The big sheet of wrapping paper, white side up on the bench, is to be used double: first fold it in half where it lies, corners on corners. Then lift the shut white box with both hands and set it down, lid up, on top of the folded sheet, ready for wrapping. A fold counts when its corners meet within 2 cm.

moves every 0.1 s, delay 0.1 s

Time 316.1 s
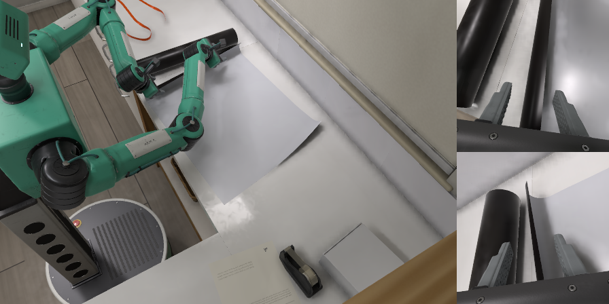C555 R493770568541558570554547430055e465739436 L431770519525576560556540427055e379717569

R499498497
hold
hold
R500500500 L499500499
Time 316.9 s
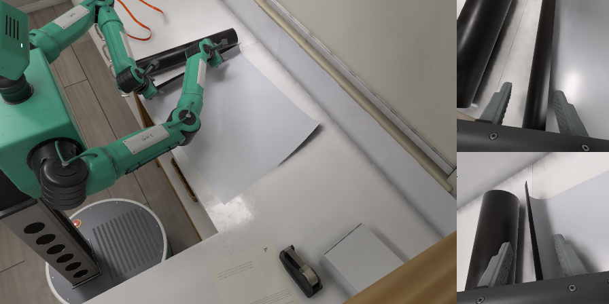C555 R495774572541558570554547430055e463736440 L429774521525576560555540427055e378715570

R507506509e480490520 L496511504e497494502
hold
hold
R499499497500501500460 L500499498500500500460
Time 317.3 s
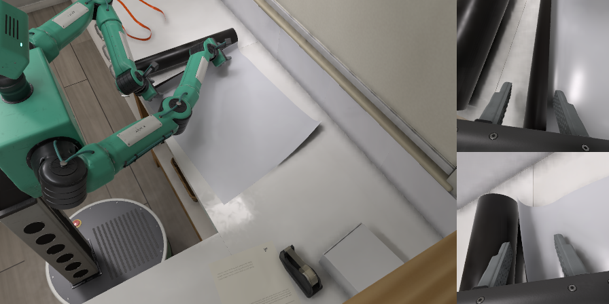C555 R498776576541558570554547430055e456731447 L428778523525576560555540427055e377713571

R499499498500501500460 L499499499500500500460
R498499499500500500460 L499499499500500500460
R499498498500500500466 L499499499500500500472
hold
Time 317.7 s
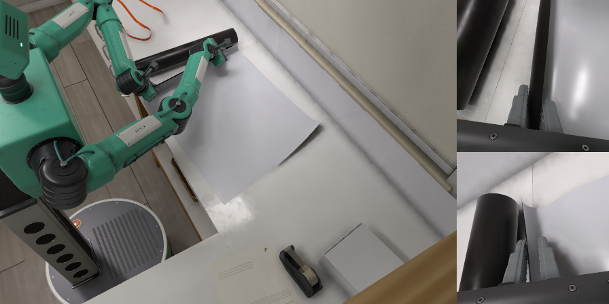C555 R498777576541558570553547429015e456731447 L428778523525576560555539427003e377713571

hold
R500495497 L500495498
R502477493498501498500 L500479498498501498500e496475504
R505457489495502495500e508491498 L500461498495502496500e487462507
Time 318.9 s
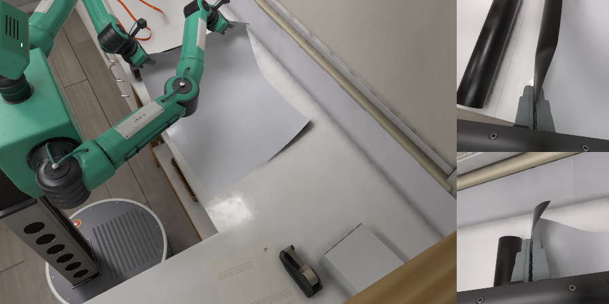C555 R505731565557565551555516418001e465706444 L432735517540582540556513418002e364688574

R511450481489500493500 L512451481491500494500e500482497
R513457478491500494500 L514457479493500495500e510483493
R520474470 L520473471e529484487
R526492463 L525492463e545487480
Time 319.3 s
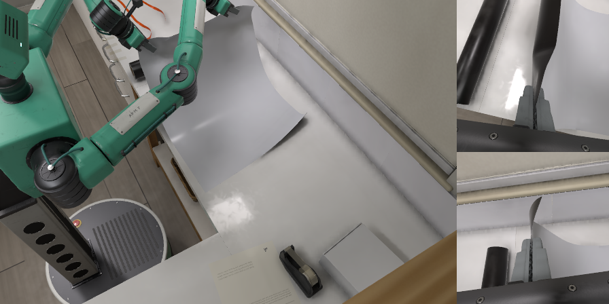C555 R510712557563565542556500417001e465693443 L437716509547583530556499417002e365679572

R529510459501500502500 L529510459501500501500e553494476
R528522460502500502500 L528521460501500501500e552501474
R524530463502500502500 L524529463
R522533466 L522533465
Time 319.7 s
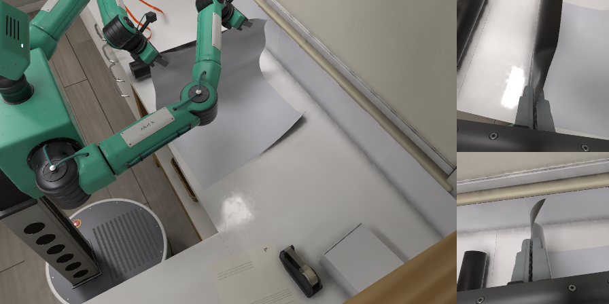C555 R522718541562565543556502417001e479696428 L449721493546583532556501417002e386675562

R522535466501499501500 L522535465
R523536465 L523535464500499499500
R524536464502499501500 L524534464
R522533467 L522532466e533518471
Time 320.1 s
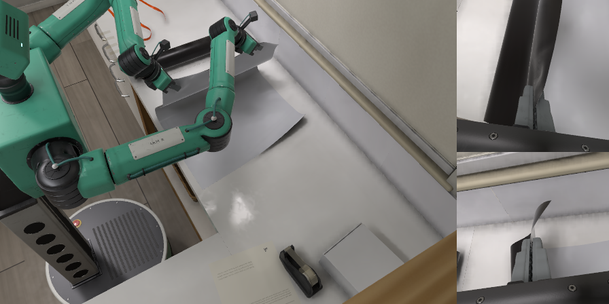C555 R532733527561566545557504418001e489706412 L459736479546583532557501418002e404681550

R513520479 L513520479499500500500e518510483
R503507492500500500500 L503507492
hold
R497499502
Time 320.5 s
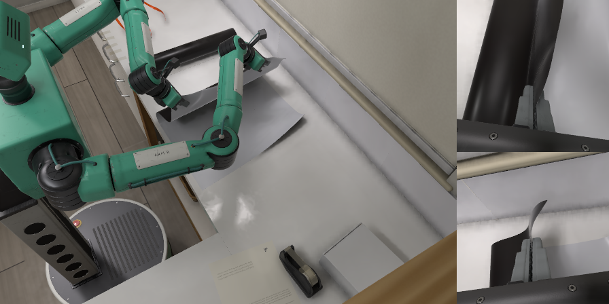C555 R537740519560565546557506418001e493712402 L464743471546583532557500418002e414686542

hold
R500499499
L500499499
R500498499
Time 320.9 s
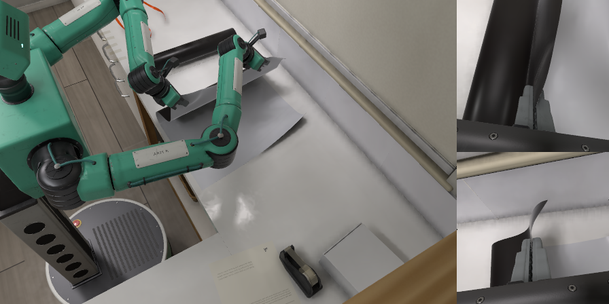C555 R537741520560566546557506418001e492712403 L464743471546583532557500418002e413686542

L499499499
R500499499
hold
hold
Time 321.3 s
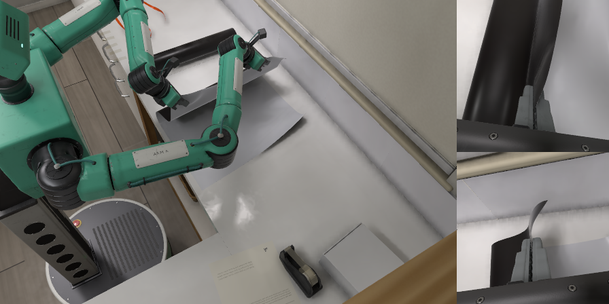C555 R537740520560566546557506418001e492712402 L464743471546583532557500418002e414686542

hold
hold
hold
hold
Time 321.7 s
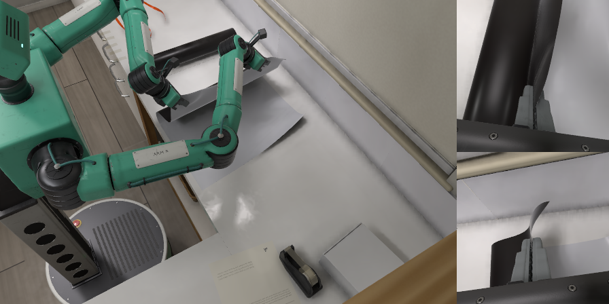C555 R537740520560566546557506418001e493712402 L464743471546583532557500418002e414686542

R499499500
hold
hold
hold
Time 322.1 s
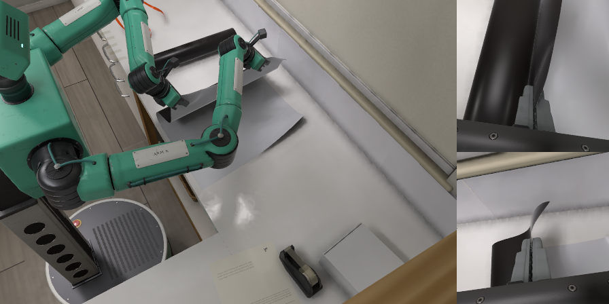C555 R537740520560566546557506418001e492712403 L464743471546583532557500418002e414686542

hold
hold
hold
hold
hold
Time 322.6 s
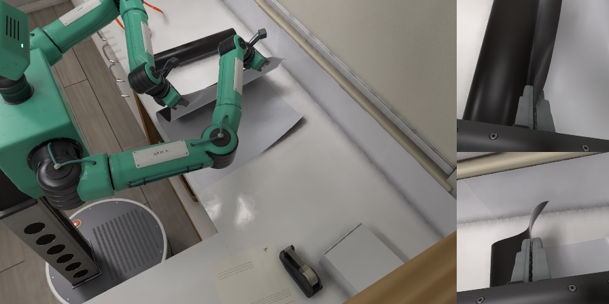C555 R537740520560566546557506418001e492712403 L464743471546583532557500418002e414686542

hold
hold
hold
hold
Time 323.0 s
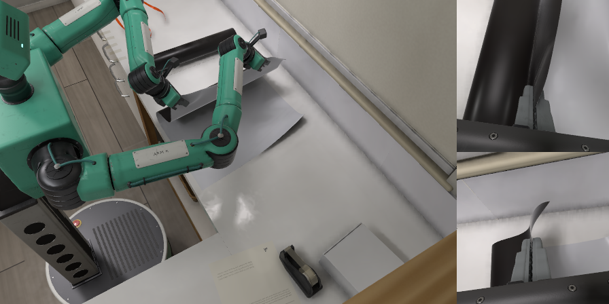C555 R537740520560566546557506418001e492712403 L464743471546583532557500418002e414686542

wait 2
R504509489 L503508490499500499500
R509520478501501500500 L508518481498501499500
R514526472502501501500 L511523475
R514524473502500501500 L511523476499501499500
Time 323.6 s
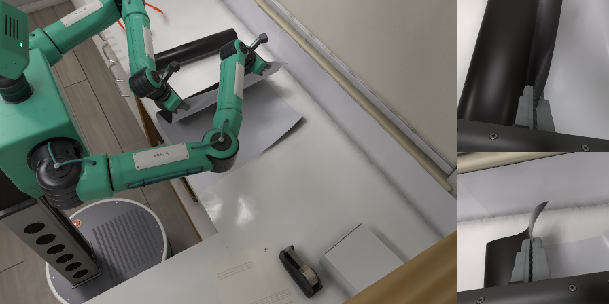C555 R539745516560566546556506418001e494715398 L466747468547583530557498418002e416688539

R512524474501500501500 L510522476498501498500
R511524475501500501500 L509522477497501498500
R511525475502501501500 L510522478
R512525474 L510523477498501499500
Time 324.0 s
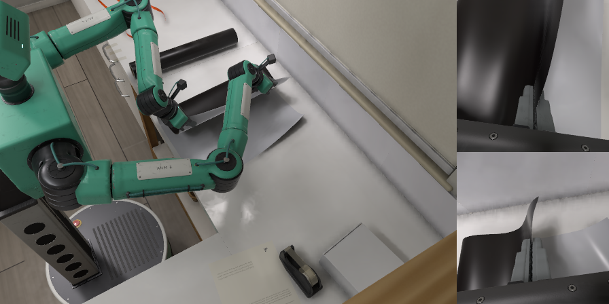C555 R544755505559566547556509418001e495721387 L471756458548583528556496417002e423695531

R512525474 L510523477498501498500
R512525474501500501500e500510479 L509522477498501498500
R512525475502501501500e499510480 L509522478498501498500
R512524475 L510522478498501499500
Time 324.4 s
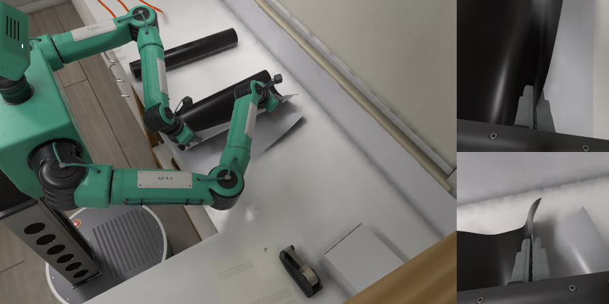C555 R550766494559565548555511417001e495726377 L475766448550583526555493417002e428703523

R511524475501501500500 L510522477498501499500
R511523477501500501500 L509520479498501498500e507513481
R507514485 L504513487
R502504495501500500500
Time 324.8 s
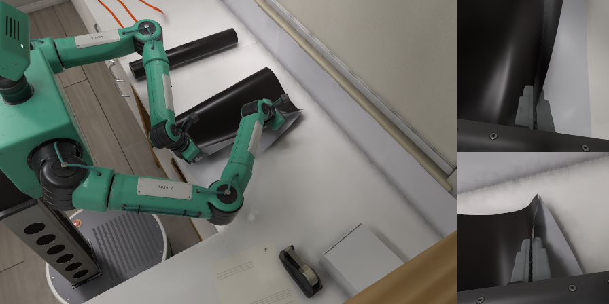C555 R555777483558565549554513417001e495731369 L480776439551583523554490416002e431709514

hold
hold
L499499500
hold
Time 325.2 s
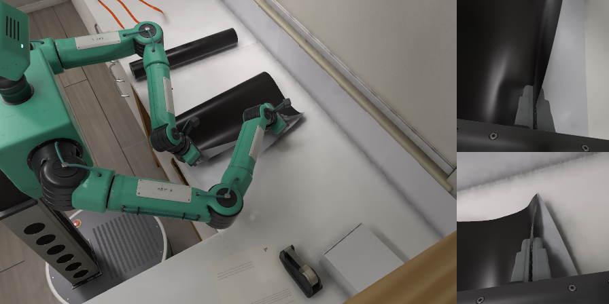C555 R556778482558565549554514417001e494732367 L480777438552582523553490416002e432710513

hold
hold
hold
hold
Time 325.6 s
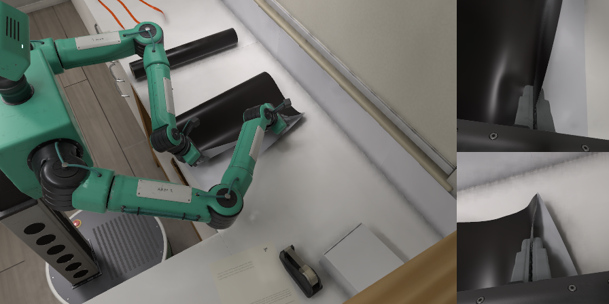C555 R556778482558565549554514417001e494732367 L481777438552582523553490416002e432710513

R499499500
hold
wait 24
R498499501 L498499500
R497499501500499499500 L497499499
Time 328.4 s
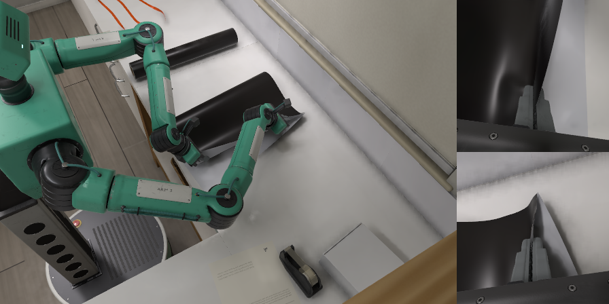C555 R556778482558565549554514417001e494732367 L481777438552582523553490416002e432710513

R496499501499498499500
R497499501 L497499499
R498499501500499500500
R498499501
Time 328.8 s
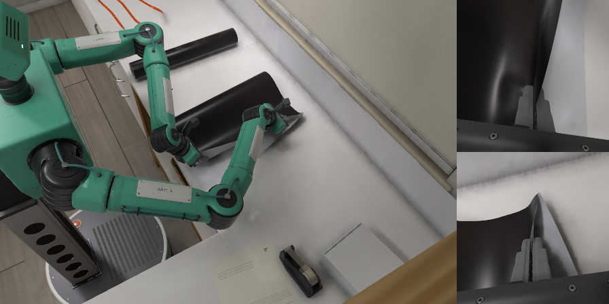C555 R555778482557565550556513418001e494731367 L480777437552582523553490416002e432710513

hold
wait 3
R498499501 L498498501
R497499502 L497498501
hold
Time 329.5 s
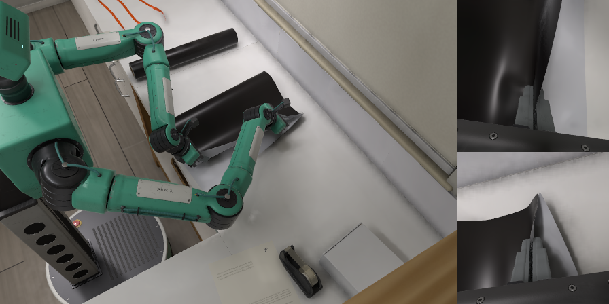C555 R555778482557565550556514419001e494731367 L480777437552582523553490416002e432710513

hold
hold
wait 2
R499498501500500500528
hold
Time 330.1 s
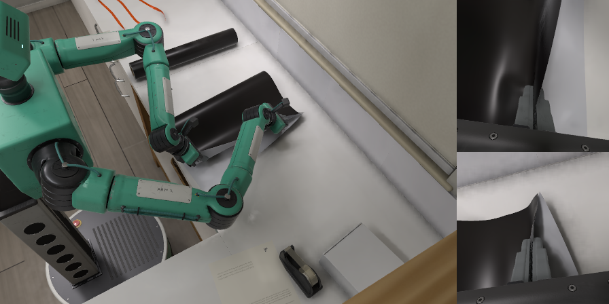C555 R554778482557565550556514419001e494732367 L480777438552582523553490416002e432710513

hold
hold
R498499500502500501520
R498497500506500503500
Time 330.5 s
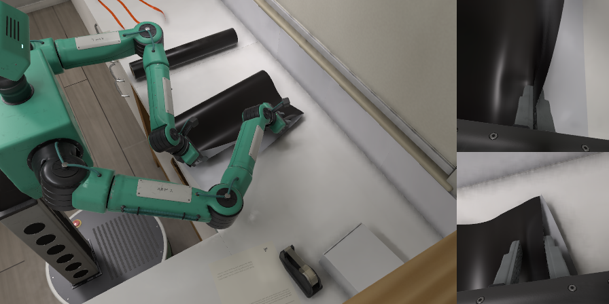C555 R555778483557565550556514419029e494731367 L480777438552582523553490416002e432710513

R497495500509499506520
R496495500510498507500
R496495500511499508520e499501491
R497494500511499508500
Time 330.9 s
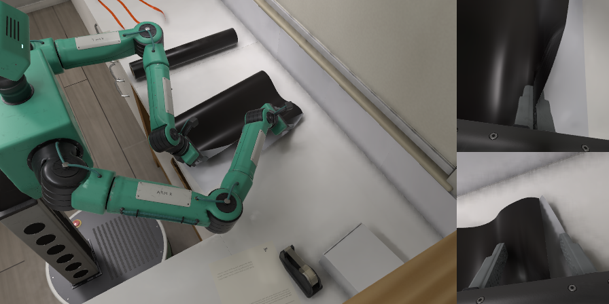C555 R554777482551563558556527421070e494733364 L480777437552582523553490416002e432710513

R497493501511499507520
R497494500511499507500
R498498498509499507500
hold
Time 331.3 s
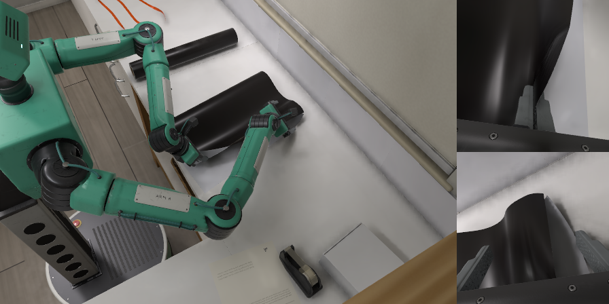C555 R553774483544558569553545428110e493733360 L479777438552582523553490416002e432710513

R497502501501500502500
R497503501
hold
hold
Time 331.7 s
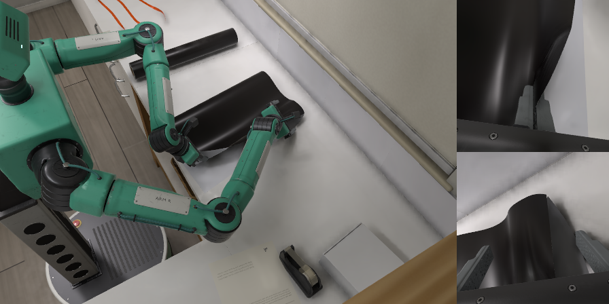C555 R553774482542556571552549430110e493734358 L480777438552582523553490416002e432710513

hold
hold
hold
hold
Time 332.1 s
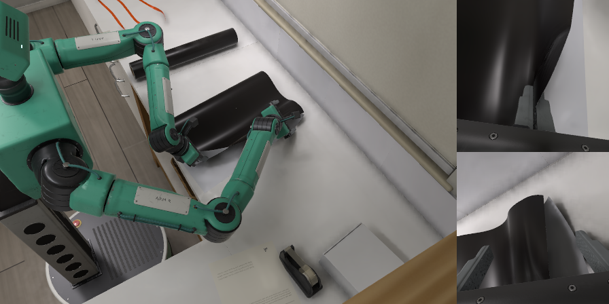C555 R553774482542556571552549430110e493734358 L480777438552582523553490416002e432710513

hold
hold
hold
R496506501496500498494
R496510501491500494488
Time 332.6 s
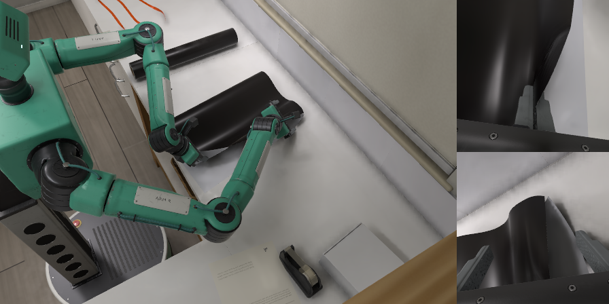C555 R553774482542556571553549430109e493734358 L480777438552582523553490416002e432710513

R497510501488500492500
R498509501488500492495 L499499501
R499509500488500493500
R499508500489500493500
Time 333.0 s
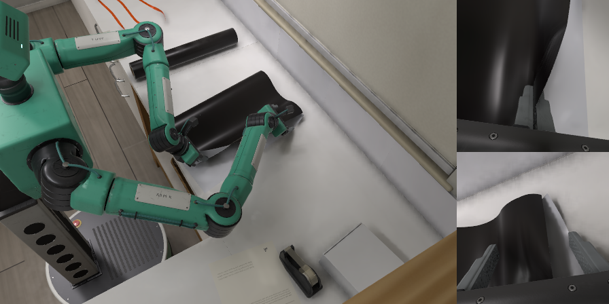C555 R553777483549562561557530424092e493734362 L479777438552582523553490416002e432710513

R499506500493500495500
Re501498505
hold
hold
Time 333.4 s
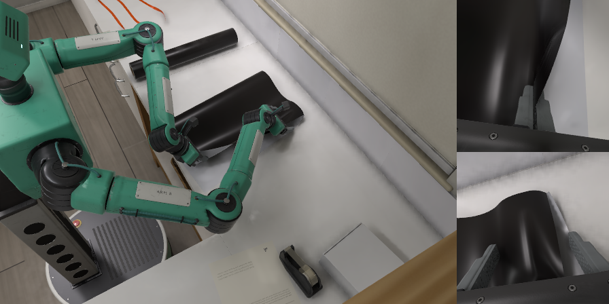C555 R553779483553563556559520422092e494733364 L480777438552582523553490416002e432710513

hold
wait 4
R501502498501500502493 L500500498499500499500
R502502497502500502490 L502500496498499499500
R502501497503500502494 L502501494497499499500
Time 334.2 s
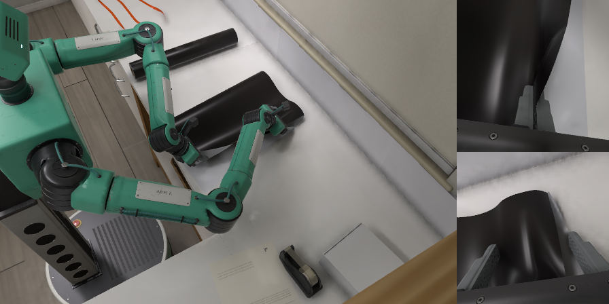C555 R553779482553564556558521422084e494732364 L480777437552582522553489416002e432710513

R502502497503500503490 L502501494497499498500
R502502496503500503500 L503500494
R502501496502500502500 L503500495498499498500
hold
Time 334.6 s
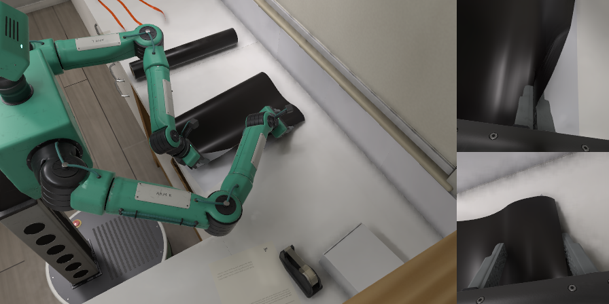C555 R554779481551563559558526423071e494733362 L481778435553582520554485417002e432711512

hold
hold
hold
hold
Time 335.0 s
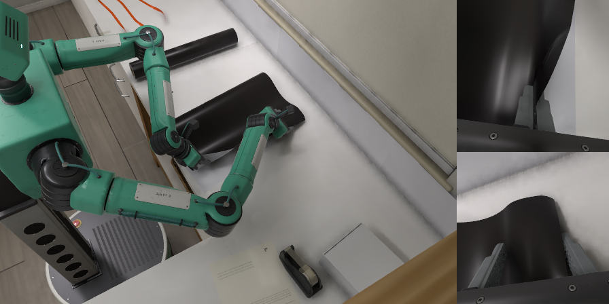C555 R554778481550563560558527423071e494733362 L482778434554582520555484418002e432712511

L500499499
hold
hold
hold
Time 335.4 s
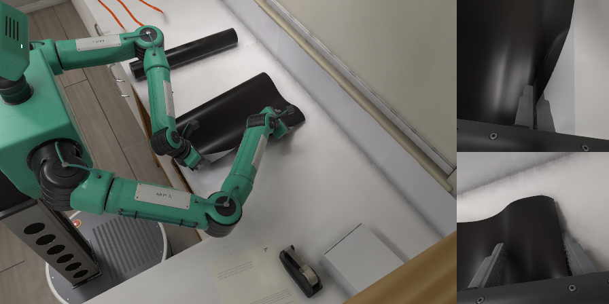C555 R554778481550563560558527423071e494733362 L482778434554582520555484418002e432712511

hold
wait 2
R501503497498499504494 L500501499
R502503496497498508490 L501502496498500499500
R502503497496497510494 L502502495498499499500
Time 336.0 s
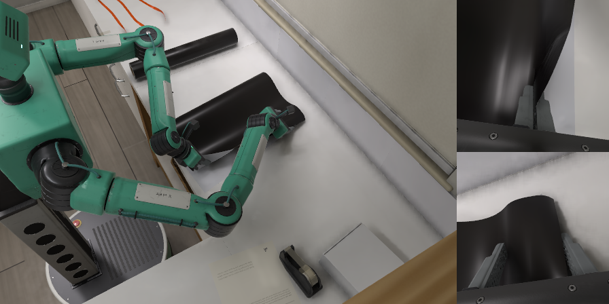C555 R554779480549564560558527423064e494732362 L482778434554582520555484418002e432712511

R502502497495497510492 L502502496498499498500
R503502497495497510500 L502502495498499498500
R502501498496497509500 L502502495497499498518
L503501493493500496500
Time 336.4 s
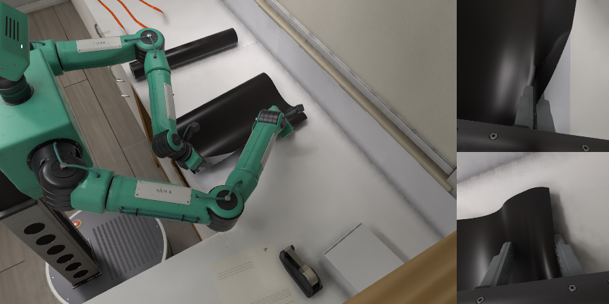C555 R556779479536573557557531424052e495728364 L483779431555581518555480419002e433714509

R500502499499500502500 L504500492489500492530
L505499492486500490500
L505499493487500491500
L502500496492500494500e496506508
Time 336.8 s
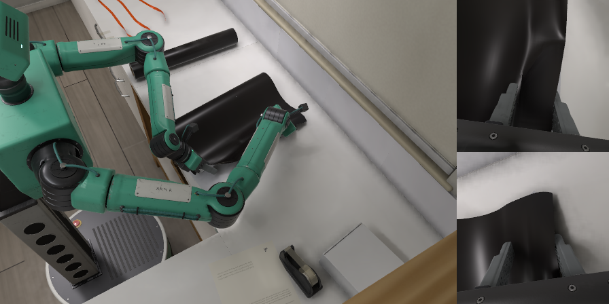C555 R556779479532576557556533424052e495727366 L485780428563578507553464423040e431718513

L501501498e498503504
L500502499e499502502
Le499503502
hold
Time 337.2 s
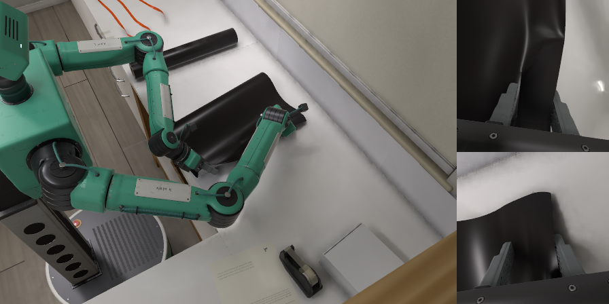C555 R556779479532576557556533424052e495727366 L486779427567574502551456426040e430720514

hold
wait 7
R500490499500500500521
R500478499500500500523
R500464500
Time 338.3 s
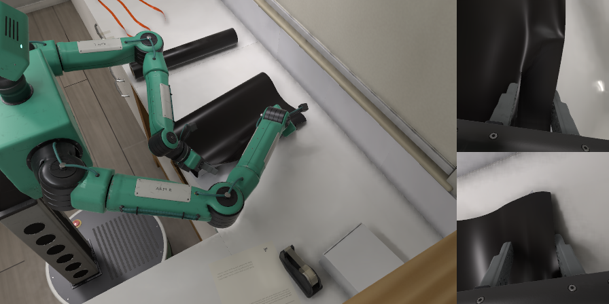C555 R556778479532576556556533424058e496727366 L486779427567574502551456426040e430720514

R498460500499498500500e504480501
R494464505499494498500e503482502
R490473512500489496500
R484485519500483494500
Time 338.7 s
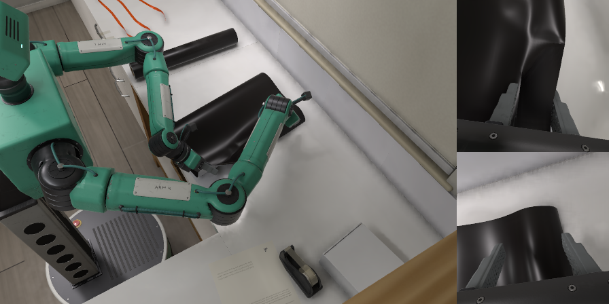C555 R556764479531576557559532426075e497720365 L486779427567574502551456426040e430720514

R480494524500478493503
R478499527500475492500
R478499527500475492500
R477498527500475492500
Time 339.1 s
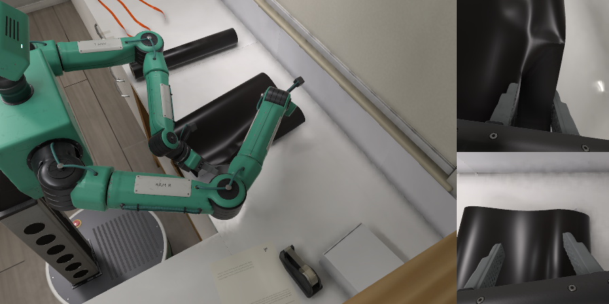C555 R549760488520574564581525447078e497720369 L486779427567574502551456426040e430720514

R477498526500475492500
R477499525500475491500
R476499525500475491500
R476500525499475492500
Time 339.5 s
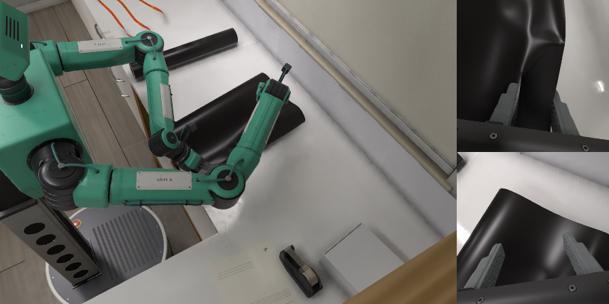C555 R540760499504573568597514480078e496723378 L486779427567574502551456426040e430720514

R478501524499476492500
R481506522500480493500
R483514518500484495500
R487525514500491497500
